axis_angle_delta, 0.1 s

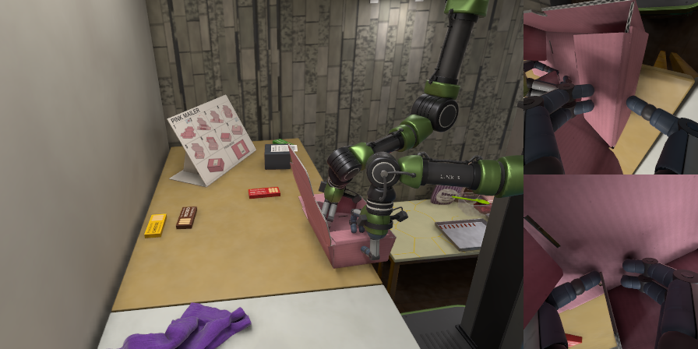R 504 -157 5, 27 6 -96, 36 92 16, 25, tips 0 -21 126, 12 23 131, -12 20 130. L 463 30 63, 7 -47 -88, 2 88 -47, 40, tips 0 29 129, 12 -29 131, -12 -29 131. Base. Camera 809 766 643, -11 -90 -43, -99 14 -4

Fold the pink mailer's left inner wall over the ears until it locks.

right position: -0.2 -0.5 -0.1; rotation: 0.20 0.22 0.95 2.6; gripper: 3.5; thumb: 0.0 -1.1 0.5; index: 0.0 -0.3 0.1; middle: 0.0 0.1 0.0
left position: 0.0 0.1 -0.2; rotation: 0.89 0.33 0.30 0.2; gripper: 3.9; thumb: 0.0 0.1 0.0; index: 0.0 0.2 0.0; middle: 0.0 0.0 0.0
base: 0.0 0.0 0.0
